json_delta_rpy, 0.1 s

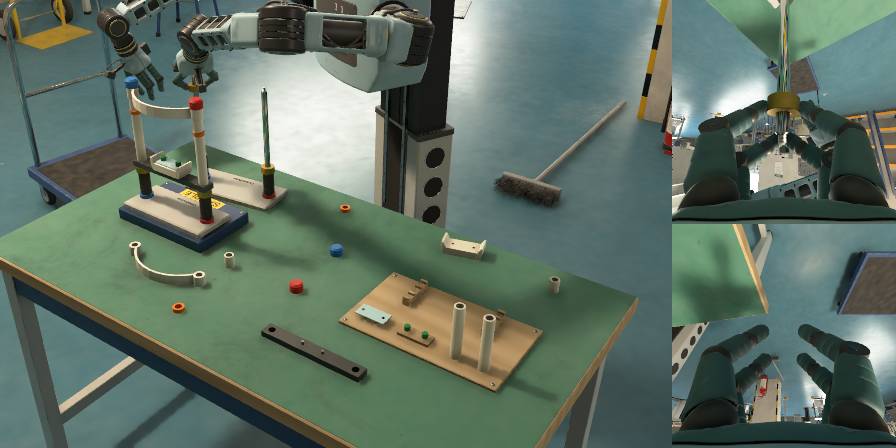R 433 -495 908, -37 -11 -92, 29 -96 -1, 29, tips 18 -23 131, 19 23 131, -19 23 131, -19 -22 131. L 393 -226 1026, -13 -67 -73, 98 -18 -1, 26, tips 18 20 130, 19 -22 131, -19 -5 125, -19 5 125. Base. Camera 978 1629 1787, -40 -75 -52, -88 47 0

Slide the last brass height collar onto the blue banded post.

{"left": {"position": {"x": 0.2, "y": 0.2, "z": -22.5}, "grip": 0.10}}
